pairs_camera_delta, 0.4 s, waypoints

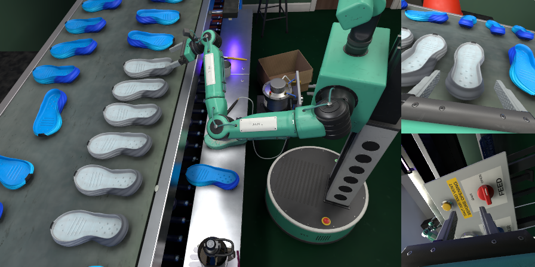R 713 -285 1932, -100 0 8, 5 74 67, 44. L -134 -337 1318, -86 24 45, 10 -79 60, 110. Base. Camera 1920, -11 -61 -78

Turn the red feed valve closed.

R: position x=-3 y=+26 z=+39 rotation rx=+10.4 ry=+5.6 rz=+0.2 | L: position x=+0 y=+0 z=+0 grip=+1
